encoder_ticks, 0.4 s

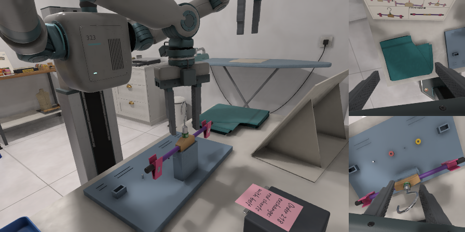R joints 114 22 -120 102 -71 67 97, 594 -92 164, 0 0 -100, 47 88 0, 56. L joints 125 54 -101 96 -67 105 -137, 560 369 396, 0 0 -100, 0 -100 0, 128. Torso joints 633. Camera 918 -494 396, -62 70 -36, 76 65 -5
3342,2304,682,3203,1238,2805,3156,56,3475,2660,900,3140,1281,3248,493,128,633

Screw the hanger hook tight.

3297,2323,751,3199,1199,2865,2520,56,3475,2660,900,3140,1282,3249,492,128,633
